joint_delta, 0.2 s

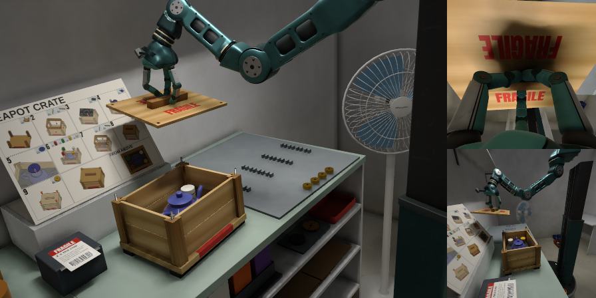R joints -28 52 78 28 -97 140, 565 316 340, 8 1 -100, -20 -98 -3, 13, tips 0 -8 145, 8 4 147, -24 14 153. Torso joints 837. Base. Camera -505 752 619, 81 -46 -37, -53 -84 -11

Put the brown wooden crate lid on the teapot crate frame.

R445441557482508543487t500510494i480489484m538478474
